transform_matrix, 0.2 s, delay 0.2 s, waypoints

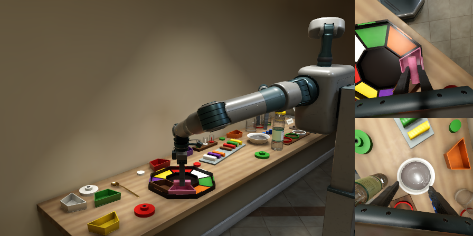R 597 -415 123, 0 0 -100, 86 -51 0, 94. L 462 531 71, 0 0 -100, -71 71 0, 24. Base. Camera -525 1537 764, 69 -68 -26, -71 -71 -1
right matrix: 0.511 0.859 -0.003 0.597 0.859 -0.511 -0.001 -0.415 -0.002 -0.002 -1.000 0.123; gripper: 0.094
left matrix: -0.707 -0.707 -0.004 0.462 -0.707 0.707 -0.003 0.531 0.005 0.001 -1.000 0.071; gripper: 0.024
base: 0.000 0.000 0.000

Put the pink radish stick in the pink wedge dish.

right matrix: 0.511 0.859 -0.003 0.597 0.859 -0.511 0.002 -0.415 0.000 -0.004 -1.000 0.123
left matrix: -0.707 -0.707 -0.004 0.463 -0.707 0.707 -0.003 0.532 0.005 0.001 -1.000 0.044; gripper: 0.020
